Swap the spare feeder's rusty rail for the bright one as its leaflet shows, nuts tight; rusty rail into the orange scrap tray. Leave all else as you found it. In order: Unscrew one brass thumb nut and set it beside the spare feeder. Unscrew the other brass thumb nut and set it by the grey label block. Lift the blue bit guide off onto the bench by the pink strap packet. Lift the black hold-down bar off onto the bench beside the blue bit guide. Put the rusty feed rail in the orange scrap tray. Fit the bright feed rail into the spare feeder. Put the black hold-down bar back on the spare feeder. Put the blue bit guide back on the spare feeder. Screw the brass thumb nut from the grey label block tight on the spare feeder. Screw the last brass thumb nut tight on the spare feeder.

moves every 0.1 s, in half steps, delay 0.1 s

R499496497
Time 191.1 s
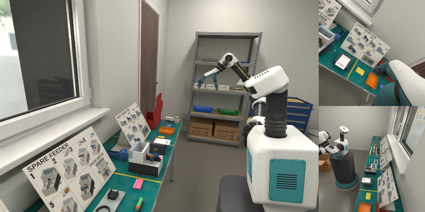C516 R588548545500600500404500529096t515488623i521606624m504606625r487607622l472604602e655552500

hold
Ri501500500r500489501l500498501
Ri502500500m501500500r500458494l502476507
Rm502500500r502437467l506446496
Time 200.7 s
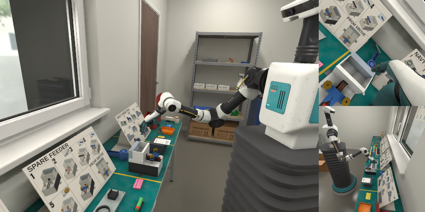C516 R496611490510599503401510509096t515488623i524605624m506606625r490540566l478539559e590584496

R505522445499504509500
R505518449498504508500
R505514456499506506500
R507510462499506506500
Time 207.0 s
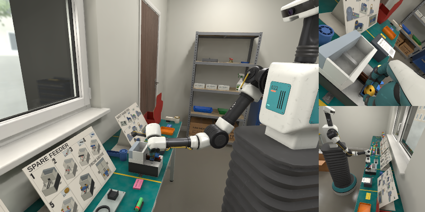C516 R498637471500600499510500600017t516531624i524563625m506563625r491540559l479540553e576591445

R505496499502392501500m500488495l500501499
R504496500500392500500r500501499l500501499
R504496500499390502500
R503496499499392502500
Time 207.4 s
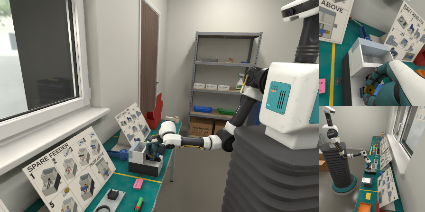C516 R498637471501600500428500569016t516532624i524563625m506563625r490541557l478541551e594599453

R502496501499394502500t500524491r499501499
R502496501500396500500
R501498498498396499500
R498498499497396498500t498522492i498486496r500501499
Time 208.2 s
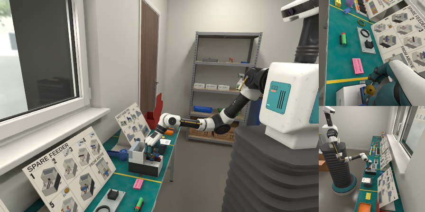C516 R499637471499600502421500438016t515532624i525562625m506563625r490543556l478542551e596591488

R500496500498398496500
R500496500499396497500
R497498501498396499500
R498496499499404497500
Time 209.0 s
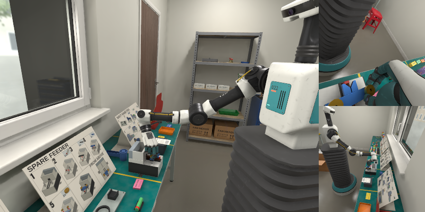C516 R498637472500600500550500413016t515532624i524563625m506563625r490543556l478542551e557572472

hold
R502496497500502500500t500520493i499490497m500490496
R502496497502508501500t500508498i499496499m500495499
R502496497502524501500t500499500i500501500m500501500
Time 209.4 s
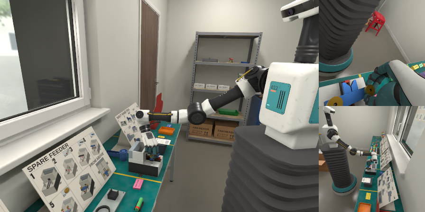C516 R498637472500600500551500414016t515532624i524563625m506563625r490543556l478542551e556571470

R501496498500542500500t500497500i500503500m500503500
R501498498499568502500t500496500i500505500m500504500
R503498499499588502500t500492500i499508500m500508500r500499504l500499503
R507492500500600500500i499507500m500505500r500499503
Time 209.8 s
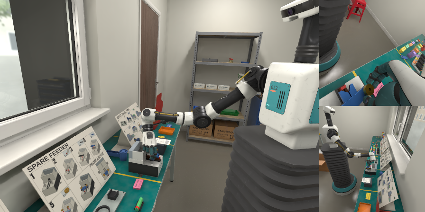C516 R498637471500600501515501401025t515528624i524568625m506567626r490543556l478542551e565578477

R505488499497604501500i500503500r500498506l501498506
R505486496499602502500i500499500m501500500r500499504
R503488495499598502500r500500504l500500503
R502490497499598502500t500501500i500499500r500500502l500500502
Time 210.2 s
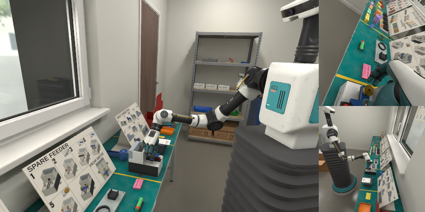C516 R498635471501600501444501417035t515522624i523572625m506571625r490541562l479539557e586587489

R502494497499600502500r500500502l500500502
R500496496501600503500r500500502
R499498497502602501500r500500502
R501498498502604501500
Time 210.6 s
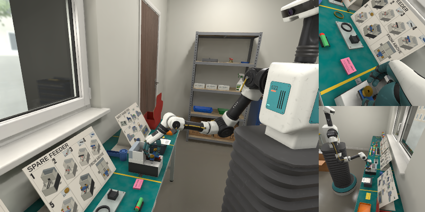C516 R499635471500600499403500475033t515523624i523571625m507571625r490541565l478539559e600594484

R500498500503608499500m499502500
R498500499503610499500
R497502498503610499500
R499504497503612499500
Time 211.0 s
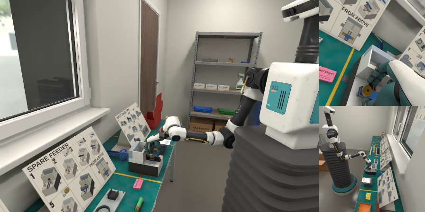C516 R499635471500600499414500551034t515523624i523571625m506571625r490541566l478539559e600600463

R499506497503610499500
R500506496501610498500
R499504497501612498500
R499502497502610497500
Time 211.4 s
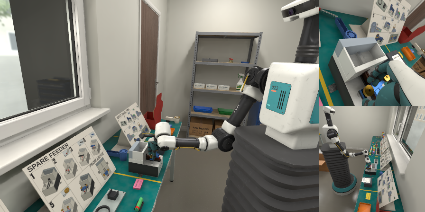C516 R498637471499600499478501598034t515523624i523571625m506572625r490541566l478539559e587597449

R501498498502610497500
R501496498501612498500
R503494499501610498500
R503494499499600497500
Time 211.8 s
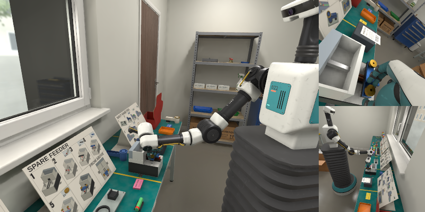C516 R498637471499600500556501583034t515523624i523571625m506571625r490541566l478539559e567584445

R504494500499560497500
R505492499500522500500
hold
hold
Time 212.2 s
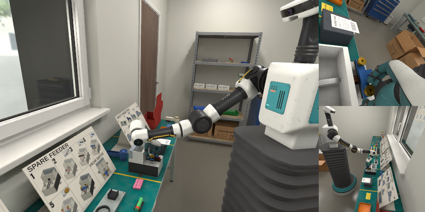C516 R498637471500600500582500557034t515523624i523571625m506572625r490541566l478539559e555573446

R501496498t500507500i500493500m500493500
Rt500512500i500489500m500488500
Rt500511500i500489500m500489500
Rt501506498i500498499m500498499r500500499
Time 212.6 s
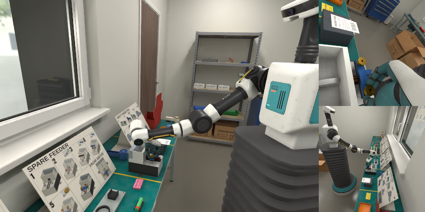C516 R498637471500600500582500557020t515530625i524564626m506564626r490541566l478539559e555573446

Rt502515494i499494497m500495496r500500497l501500498
Rt503524490i498490495m500491494
R503496499500494500500i498489496r500500497l501500497
R503496499500470500500t502523492i498488497m500490496r500500497
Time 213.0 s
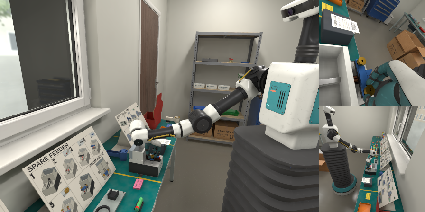C516 R498637471500600500582500558017t516532623i524564625m506563624r490541563l479539557e555572446

R503496499500442500500l500500498
R503496499500416500500i498488496r500500497l500500498
R504496498500400500500l500500498
R504496498502394501500
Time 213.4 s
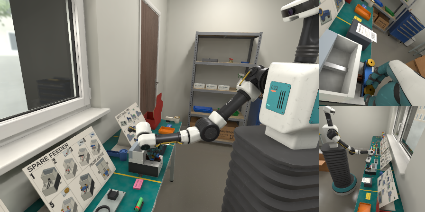C516 R498637471500600499546500589017t515532624i524563625m506563624r490541560l479540555e564582445

R503496499502392501500r500501497l500501498
R503496499500392500500
R503496499500392500500
R503496499502392501500r499501499l500501499
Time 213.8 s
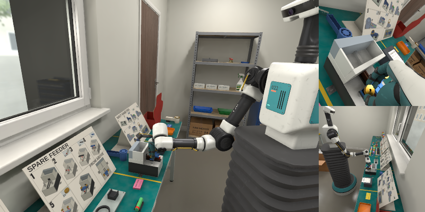C516 R498637471501600500469501595017t515532624i524563625m506563624r490541557l478541552e584595447

R503496499501392503500
R502496501499392502500
R500496500500392500500
R500496500500392500500
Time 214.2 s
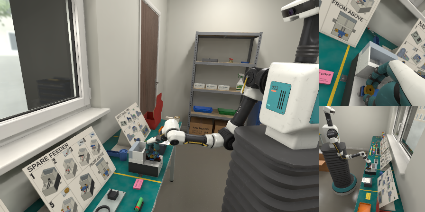C516 R499637471500600501410500544017t516532624i524563625m506563624r490542556l478541552e599600459

R500496500498396499500
R499498497497396498500
R499498497497396498500
R499498497497398498500t500521492i498486496r500501499
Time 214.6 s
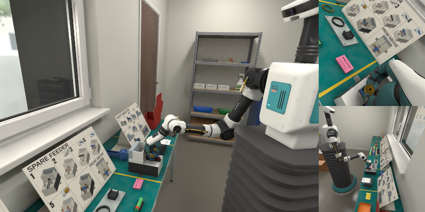C516 R499637471500600502405500470016t516533624i524564625m506563625r490542556l478541552e601596480

R499496497497400498500
R499496497498400496500
R499496497499396497500
R501496498498394499500
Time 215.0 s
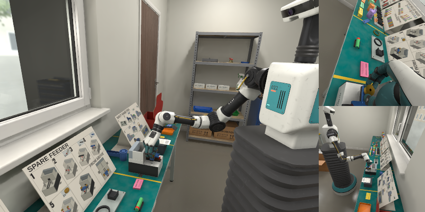C516 R498637472500600502451501413016t515532624i524563625m506563624r490543556l478541551e589588489

R500498500497394498500
R501498498499400497500
R501496498499410497500
R501496498499420497500
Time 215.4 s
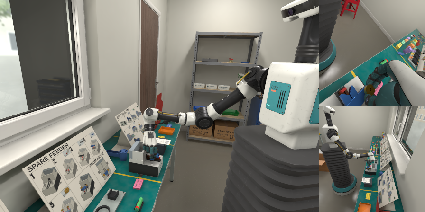C516 R498637472499600501523501403016t515532624i524563625m506563624r490543556l478541551e568580479

R502496497501448498500
hold
hold
R504496498
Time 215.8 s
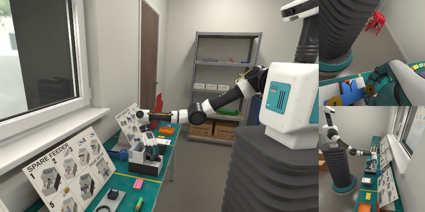C516 R498637471499600500552500414016t515532624i524563625m506563624r490543556l478541551e556571470

Rt502518494i498490497m499492497
Rt501507498i499496499m500497499
R504496498500506500500t500499500i500501500m500501500
R504496498500520500500t500497500i500503500m501503500
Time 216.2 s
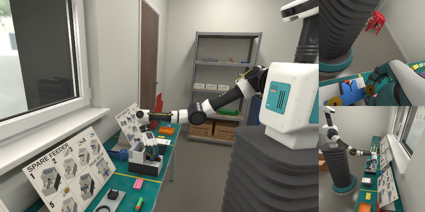C516 R498637471500600500551500414017t515532624i524564625m506563624r490543556l478541551e556571470

R504496498500540500500t500496500i500505500m500505500
R503498499500566500500t500492500i500507500m500508500r500498503l500499503
R503498502500588500500i500505500m500505501r500498506
R504494500499598502500t500496500r500498506l501497504
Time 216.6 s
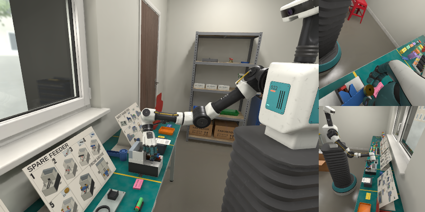C516 R498637471500600501517501401031t515524624i524570625m506571625r490541558l478541553e564577477

R507488497499602502500r500500502l501498503
R505486496499602502500r500500502l501499503
R502486497499600502500r500500502
R500488496499598502500l501500502
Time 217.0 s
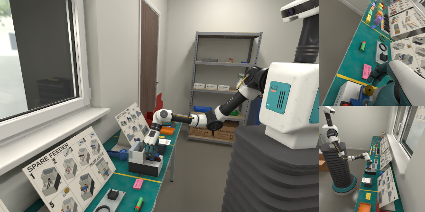C516 R499635472501600501446501416035t514522624i524572625m506572625r490540563l479539557e586586489

R500492496501598503500r500500502l500500502
R500496496501600503500r500500502
R501498498501604503500r500500502
R501498498502604501500
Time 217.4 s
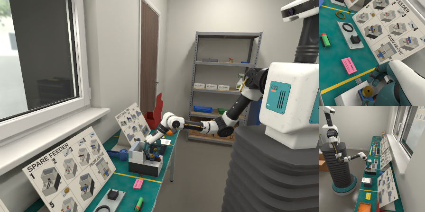C516 R499634471501600500407500464035t514522624i524572625m506572625r490540565l479538559e600594484

R498498499503608499500
R497498498503610499500
R497502498503612499500
R499504497503610499500
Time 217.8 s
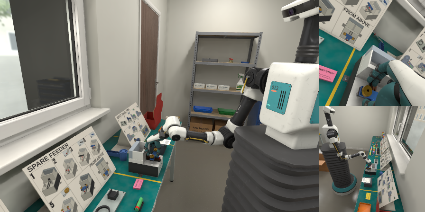C516 R499635471500600499413501549035t514522624i524572625m506571625r490540566l478539559e600600464

R499504497503612499500
R499506497503612499500
R499504497503610499500
R499502497501610498500
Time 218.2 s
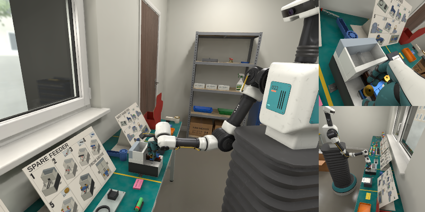C516 R498637471499600499476501597035t514522624i524572625m506571625r490540566l478539559e587597449

R501498498501610498500
R500496500501610498500
R500494500501612498500
R503494499501604498500
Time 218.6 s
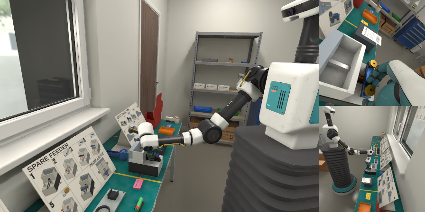C516 R498637471499600500553501585035t514522624i524572625m506571625r490540566l478539559e567585445

R505492499501566498500
R505492499498524499500
hold
hold
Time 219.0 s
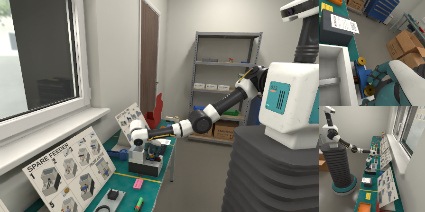C516 R498637471500600500582500557035t514522624i524572625m506571625r490540566l478539559e555573446

Rt501505500i500494500m500494500
Rt501511500i500488500m500488500
Rt500511500i500488500m500488500
Rt500506500i500494500m500494500
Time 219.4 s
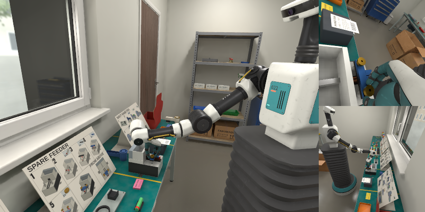C516 R498637471500600500582500557020t515529624i524564626m507564626r490540566l478539559e555573446

Rt500503499i499497499m500497498
Rt501514495i498493497m499493495r500500498l501501498
Rt502523491i497489495m499489494r500500497
Rt502524491i498488496m499488495r500500497l501501497
R502496497502496501500t502524491i498486495m500487495r500500497
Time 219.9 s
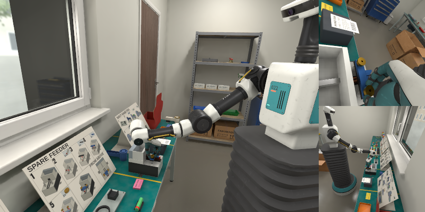C516 R498637471500600500582500557017t515530624i524562625m506562625r490540564l479539558e555572447

R502496497502472501500t502520493i498488496m500489495r500500497l500500498
R501496498500444500500t501515495i498490497m500490496r500500497l500500498
R501496498500418500500t501517495i498489497r500500497l500500498
R502496497500402500500t501520493i498488496m500489495r500501497l500501498
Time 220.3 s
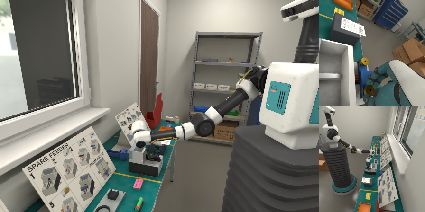C516 R498637471500600500573500568017t516531624i524562625m506562625r490540561l479540555e560578445

R502496497500394500500t502522492i498487496m500487495r500501497l500501498
R502498497500392500500t502523491i497486495l500501498
R504498498501390503500r500501498l500501498
R504496498501390503500m499487494
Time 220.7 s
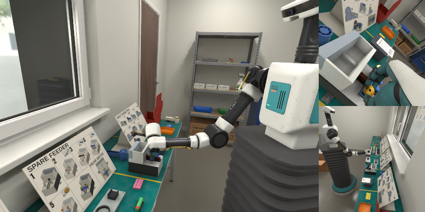C516 R498637471501600500511500599017t515531624i524562626m507562626r490541558l478541552e578592446

R503498499500392500500
R503498499500392500500i498486495r500502499
R504496498500392500500
R503496499499392502500
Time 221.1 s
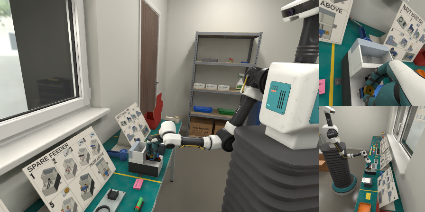C516 R498637471501600500428500570017t515531624i524562625m507562625r490542556l478542551e596600455

R503498499497392501500
R503496499498396499500
R501498498498396499500
R501498498498396499500
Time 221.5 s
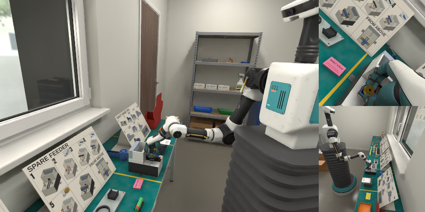C516 R498637471500600501400500499016t516531623i524563626m506562626r490543556l478542551e602598474

R503498499498398499500
R503498499498400496500
R503496499498400496500
R503496499499400497500
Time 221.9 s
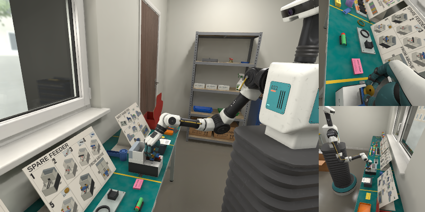C516 R498637471499600501428501431016t515531624i524562625m506562625r490543556l478542551e594590489

R502498501498396499500
R502498501499394497500
R502496501499398497500
R500496500499406497500
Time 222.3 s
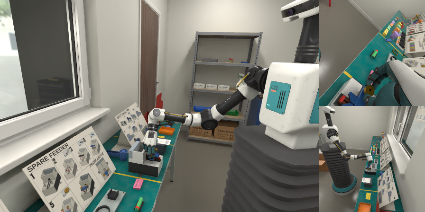C516 R498637471499600501495501400016t515531624i524562625m506562625r490543556l478542551e574582483

R500496500501416498500
R503496499501446498500
hold
hold
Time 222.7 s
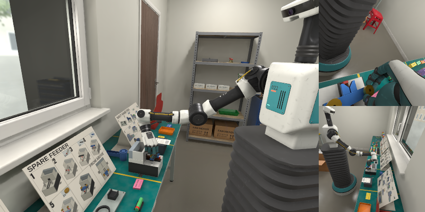C516 R498637471499600499550500413016t516531624i524562625m506562625r490543556l478542551e557571471

hold
R503496499t500513497i499492498m500493498
R503496499501508498500t500501500i500499500m500499500
R503496499501524498500t500498500i500502500m500502500
